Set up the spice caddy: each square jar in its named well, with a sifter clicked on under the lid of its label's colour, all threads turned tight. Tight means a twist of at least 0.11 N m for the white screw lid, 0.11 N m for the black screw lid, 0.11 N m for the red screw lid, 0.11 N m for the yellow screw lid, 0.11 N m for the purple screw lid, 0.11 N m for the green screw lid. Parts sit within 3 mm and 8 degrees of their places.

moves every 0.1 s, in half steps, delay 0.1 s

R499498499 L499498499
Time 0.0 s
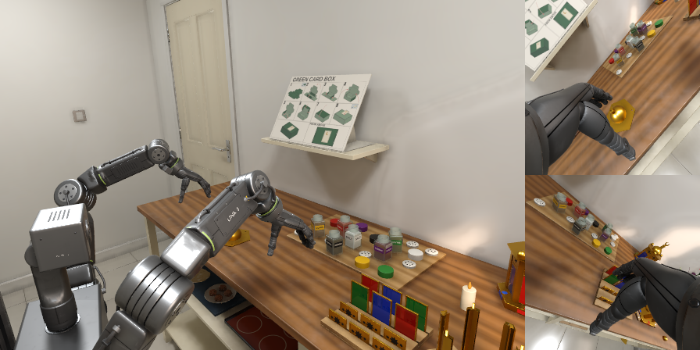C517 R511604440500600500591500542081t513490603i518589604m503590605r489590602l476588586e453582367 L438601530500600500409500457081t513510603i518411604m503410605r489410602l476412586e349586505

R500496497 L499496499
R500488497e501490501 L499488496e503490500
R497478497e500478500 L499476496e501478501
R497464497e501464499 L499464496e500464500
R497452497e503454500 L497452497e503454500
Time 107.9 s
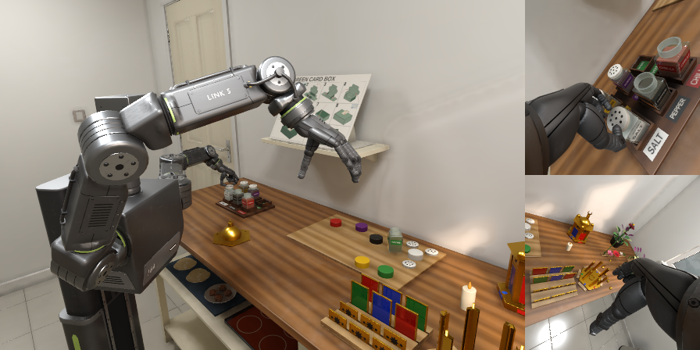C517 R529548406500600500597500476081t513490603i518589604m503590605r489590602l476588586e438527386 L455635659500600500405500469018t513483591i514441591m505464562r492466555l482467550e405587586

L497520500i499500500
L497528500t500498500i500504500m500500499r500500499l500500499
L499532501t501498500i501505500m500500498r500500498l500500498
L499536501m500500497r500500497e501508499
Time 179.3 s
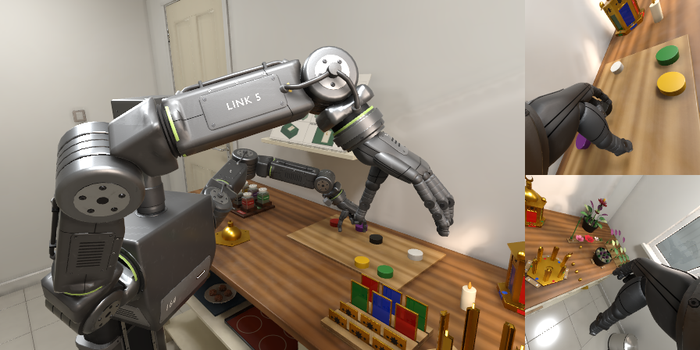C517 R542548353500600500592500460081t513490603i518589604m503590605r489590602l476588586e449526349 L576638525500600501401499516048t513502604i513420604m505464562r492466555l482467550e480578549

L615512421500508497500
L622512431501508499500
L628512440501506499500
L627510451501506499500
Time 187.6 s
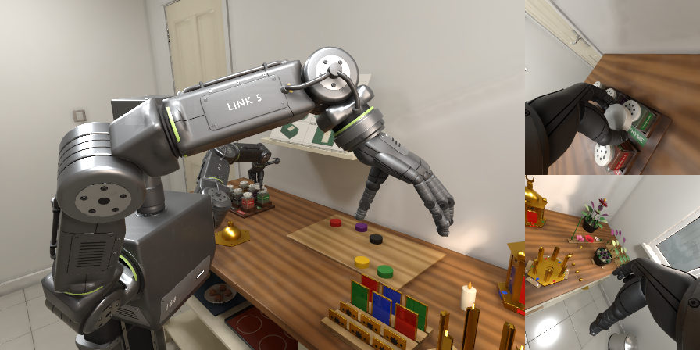C517 R543549355500600500592501461081t513490603i518589604m503590605r489590602l476588586e449527350 L491628637499600500530500405041t513488604i520434606m505435605r491465547l482465542e457572552

B462521536
B466519532
B478512520
hold
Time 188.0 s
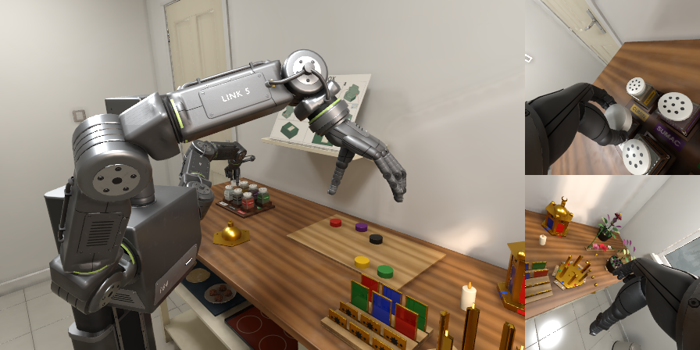C517 R537547382500600499595499470081t513490603i518589604m503590605r489590602l476588586e446526366 L459629657500600499539499408041t513488604i520434606m505435605r491465547l482465542e435572567

hold
hold
hold
hold
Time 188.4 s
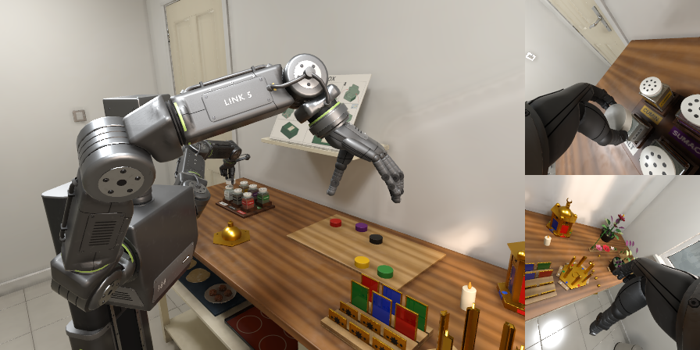C517 R539549381499600501596501471081t513490603i518589604m503590605r489590602l476588586e446527367 L457627657499600500540501408041t513488604i520434606m505435605r491465547l482465542e432571569

hold
hold
hold
hold
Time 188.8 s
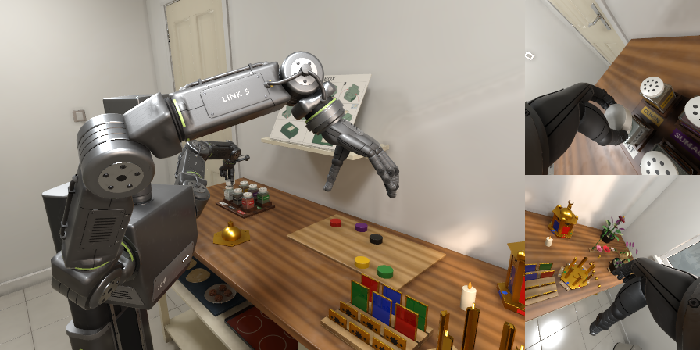C517 R538548384500600500596500471081t513490603i518589604m503590605r489590602l476588586e446527368 L456628659499600499540500408041t513488604i520434606m505435605r491465547l482465542e432572569

hold
hold
hold
L493498498
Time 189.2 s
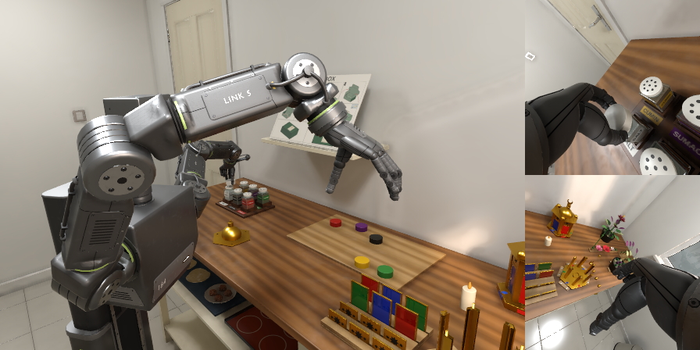C517 R538548383500600500596500471081t513490603i518589604m503590605r489590602l476588586e446527368 L456628658499600500540500408041t513488604i520434606m505435605r491465547l482465542e432572569

L489498497
L486498497
L486500497
L489504497
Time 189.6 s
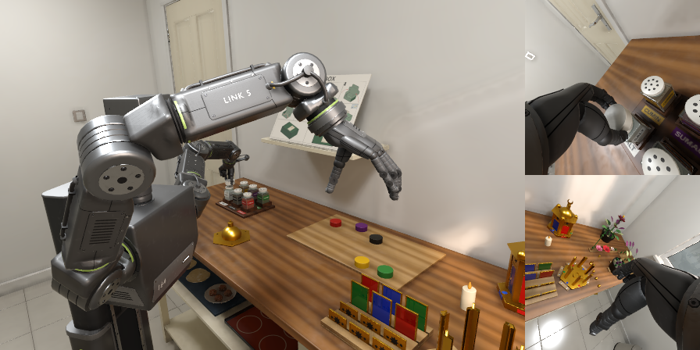C517 R538548383500600500596500471081t513490603i518589604m503590605r489590602l476588586e446527368 L455628658499600500540500408041t513488604i520434606m505435605r491465547l482465542e432571569

L493508498
L496510498
L499512499
L499512499
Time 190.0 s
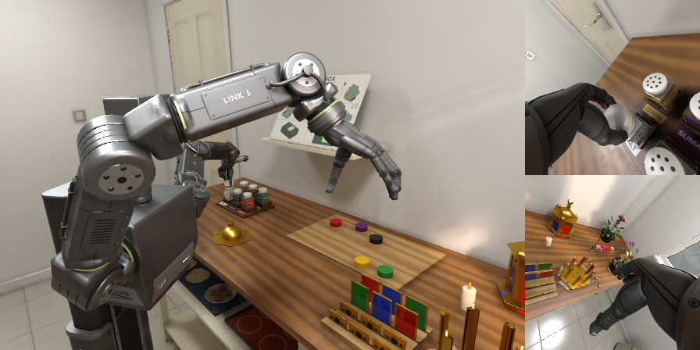C517 R538548383500600500596500471081t513490603i518589604m503590605r489590602l476588586e446527368 L454629658499600499540500408041t513488604i520434606m505435605r491465547l482465542e431572569

L497512497
L496510498
L496510498
L499510499
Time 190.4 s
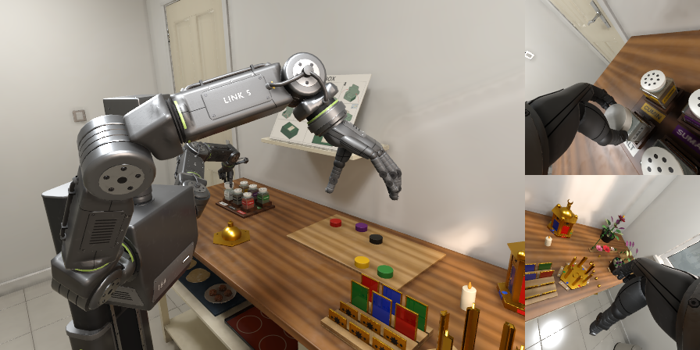C517 R538548383500600500596500471081t513490603i518589604m503590605r489590602l476588586e446527368 L454632658499600499540500408041t513488604i520434606m505435605r491465547l482465542e431573569

L499510499
L499510499
L497508497
hold
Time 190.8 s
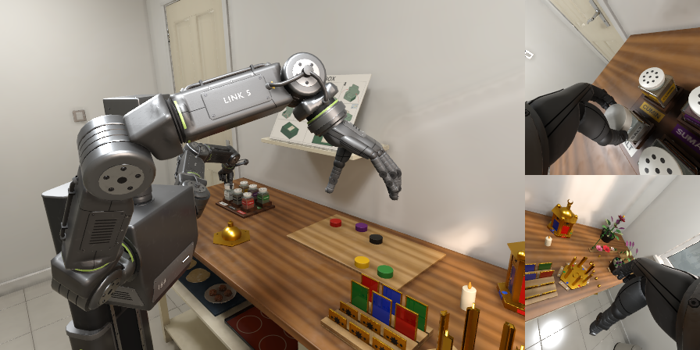C517 R538548383500600500596500471081t513490603i518589604m503590605r489590602l476588586e446527368 L454634658499600499540500408041t513488604i520434606m505435605r491465547l482465542e431574569

hold
hold
L500502500500514500500
L503502503500532500500
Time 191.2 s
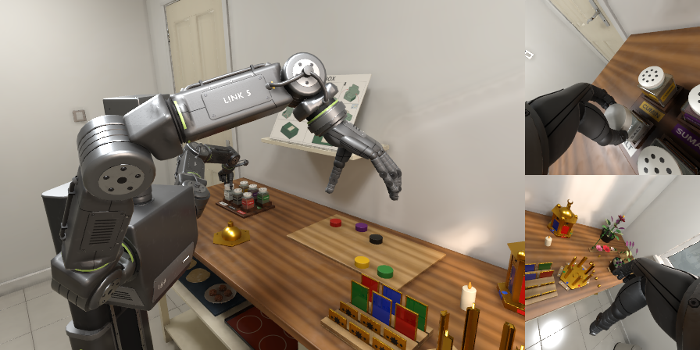C517 R538548383500600500596500471081t513490603i518589604m503590605r489590602l476588586e446527368 L454634658499600500540500408041t513488604i520434606m505435605r491465547l482465542e431574569

L503502503500562500500
L501502501499590499500
L500502500499612499500
L499502499500624497500
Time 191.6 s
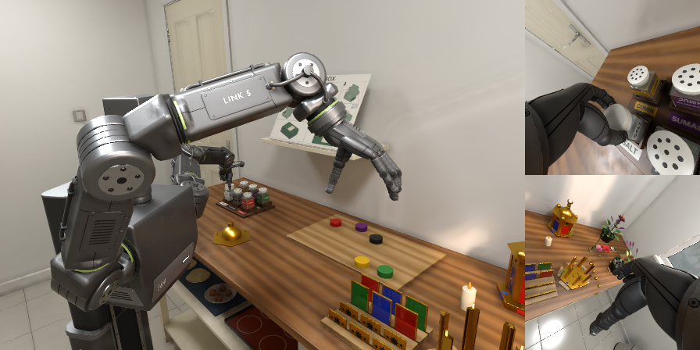C517 R538548383500600500596500471081t513490603i518589604m503590605r489590602l476588586e446527368 L454634658499600499505499400041t513488604i520434606m505435605r491465547l482465542e425575569

L499502499501622499500
L497502500501616499500
L500502500503596497500
L500502497503564497500
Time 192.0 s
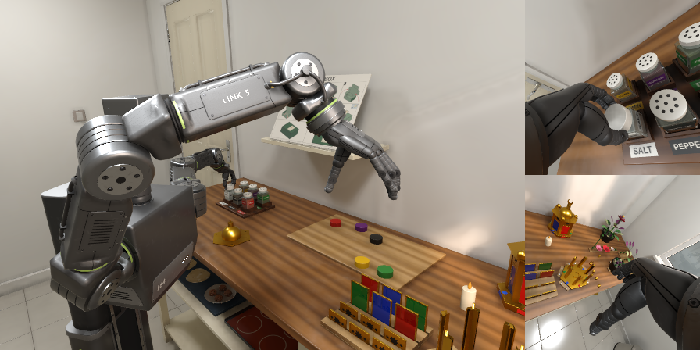C517 R538548383500600500596500471081t513490603i518589604m503590605r489590602l476588586e446527368 L454634658498600500441498419041t514488604i520434606m505435605r491465547l482465542e420587569

hold
hold
hold
hold
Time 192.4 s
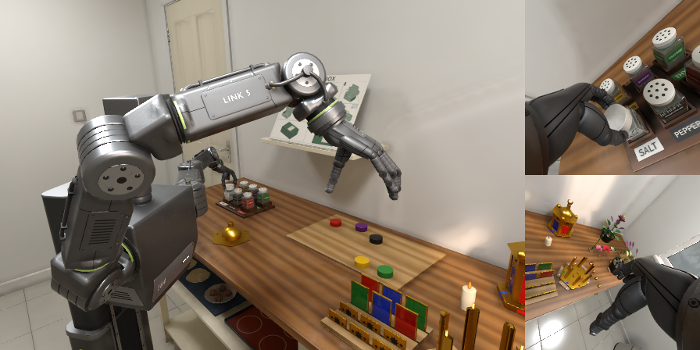C517 R538548383500600500596500471081t513490603i518589604m503590605r489590602l476588586e446527368 L454634658499600501426500432041t513488604i520434606m505435605r491465547l482465542e428591571

L501500499500496500500t501489499i499505499m500505499r500499500
L503500497500486500500t500495500i500502500m500502500
L503500497500462500500t500501500i500499500m500499500r500501500
L502500496499436499500i500498500r500501500
